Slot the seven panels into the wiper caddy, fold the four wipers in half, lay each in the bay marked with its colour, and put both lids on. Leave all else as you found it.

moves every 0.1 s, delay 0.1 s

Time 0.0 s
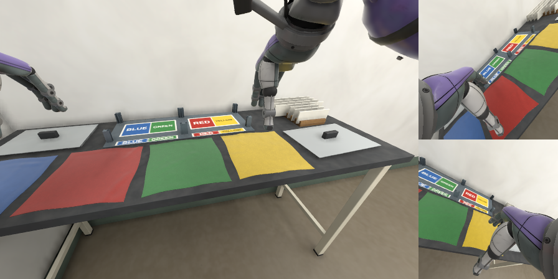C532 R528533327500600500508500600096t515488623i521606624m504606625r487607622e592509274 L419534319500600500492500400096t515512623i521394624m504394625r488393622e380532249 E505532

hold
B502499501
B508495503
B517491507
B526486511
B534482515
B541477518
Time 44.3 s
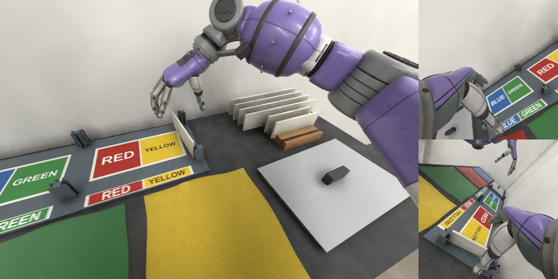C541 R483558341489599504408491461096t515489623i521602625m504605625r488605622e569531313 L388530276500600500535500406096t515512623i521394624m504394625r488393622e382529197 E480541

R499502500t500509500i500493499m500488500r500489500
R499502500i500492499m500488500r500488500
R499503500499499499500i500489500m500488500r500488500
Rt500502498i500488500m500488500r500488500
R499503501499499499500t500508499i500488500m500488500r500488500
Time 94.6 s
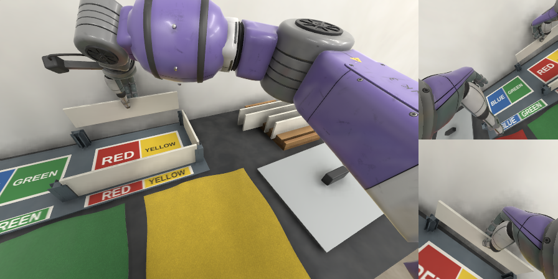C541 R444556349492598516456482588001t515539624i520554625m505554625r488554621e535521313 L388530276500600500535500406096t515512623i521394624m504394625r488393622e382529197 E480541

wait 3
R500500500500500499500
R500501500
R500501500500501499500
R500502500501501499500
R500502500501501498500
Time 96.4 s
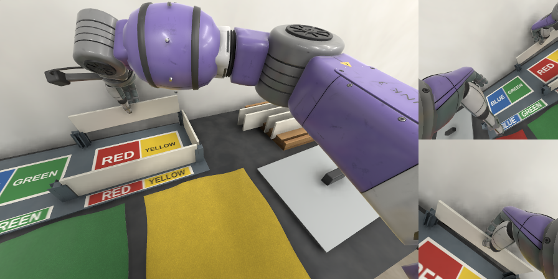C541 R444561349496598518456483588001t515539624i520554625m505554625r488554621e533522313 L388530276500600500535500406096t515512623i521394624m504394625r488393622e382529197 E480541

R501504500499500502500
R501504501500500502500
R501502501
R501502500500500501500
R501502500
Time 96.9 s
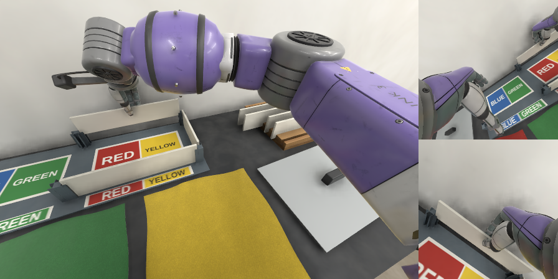C541 R444562349493598517457482588001t515539624i520554625m505554625r488554621e534524313 L388530276500600500535500406096t515512623i521394624m504394625r488393622e382529197 E480541

hold
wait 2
R500500500
R500501500
R500502500
R500503500501500500500
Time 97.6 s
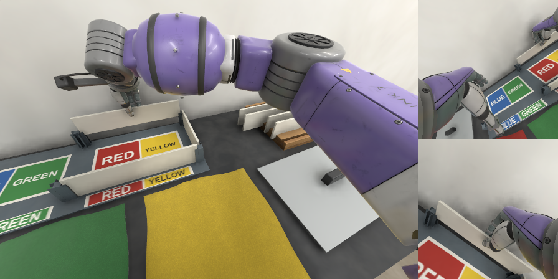C541 R445563349493598516457482588001t515539624i520554625m505554625r488554621e535525313 L388530276500600500535500406096t515512623i521394624m504394625r488393622e382529197 E480541

R500504500
R499505500502500500500
R499505500502500501500
R499505500t499518493m499494497r500498499e502499500
R500505501501500501500
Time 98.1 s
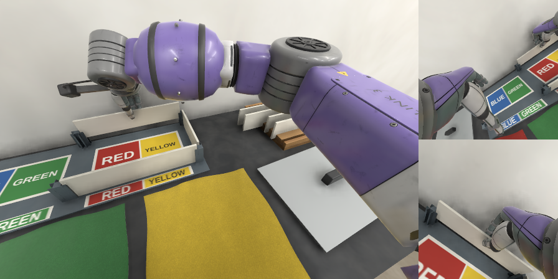C541 R444565349493598518457480588001t515539624i520554625m505554625r488554621e535526314 L388530276500600500535500406096t515512623i521394624m504394625r488393622e382529197 E480541

R500506501502500500500
R500506500m501496498
R500506500501501500500
R500506500501500501500
R500506500
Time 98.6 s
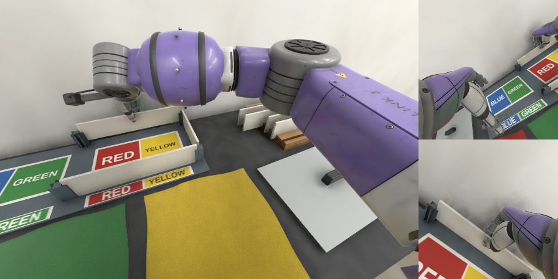C541 R444569350492598521458478588001t515539624i520554625m504554625r488554621e535527314 L388530276500600500535500406096t515512623i521394624m504394625r488393622e382529197 E480541

R500506500501500500500
R500506500
R500505500501500500500
R500505500501500501500
R500504500
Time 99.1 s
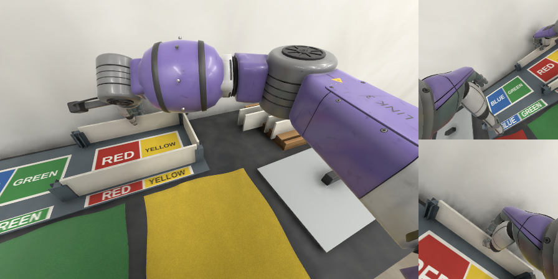C541 R444572350491597522458476587001t515539624i520555625m504554625r488554621e535529314 L388530276500600500535500406096t515512623i521394624m504394625r488393622e382529197 E480541

R500502500501500500500
hold
hold
R500500500t500517494i500487495m500494497
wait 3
Rt500511496i499492497m501497498r500498499
Rt500503499i500498499m500499499r500499500
Rt500499500i500501500m500501500r500501500
Rt500499500i500501500m500501500r500502500
Rt500498500i500502500m500502500r500502500
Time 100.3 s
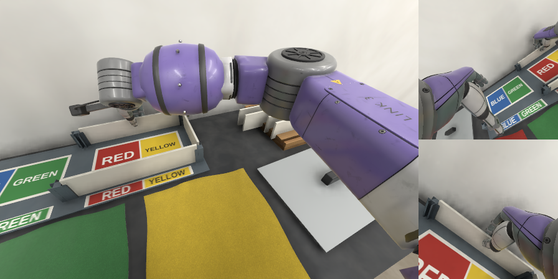C541 R444572350491597523458475587004t515537624i521556626m503556625r488555621e535529314 L388530276500600500535500406096t515512623i521394624m504394625r488393622e382529197 E480541

Rt500498500i500502500m500502500r500503500
Rt500496500i500503500m500503500r500504500
Rt500498500i500503500m500503500
hold
hold
Rt500499500r500501500
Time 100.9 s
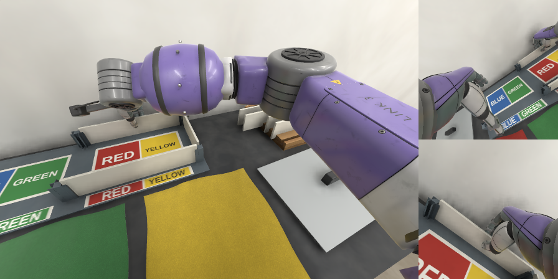C541 R444572350491597523458475587012t515534624i521561626m503560625r488560621e535530314 L388530276500600500535500406096t515512623i521394624m504394625r488393622e382529197 E480541

R500499500m501501500
R500497500
R500494500
R500490500
R500488500
R501487499
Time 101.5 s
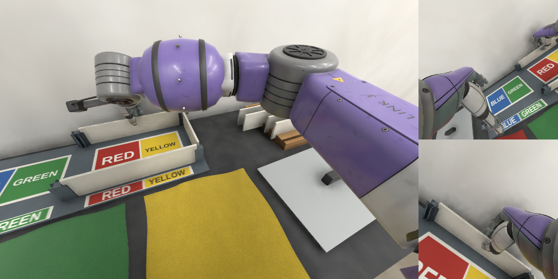C541 R444569350491597523458475587013t515533624i521561626m504561625r488561621e535529314 L388530276500600500535500406096t515512623i521394624m504394625r488393622e382529197 E480541

R501488497
R502488496
R502488495
R502490495
R501493496
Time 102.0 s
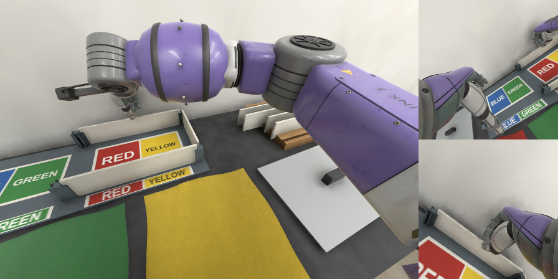C541 R445563348491597523458475587013t515533624i521561626m504561625r488561621e536526314 L388530276500600500535500406096t515512623i521394624m504394625r488393622e382529197 E480541

R501496498
hold
hold
hold
R504499501
R510499503
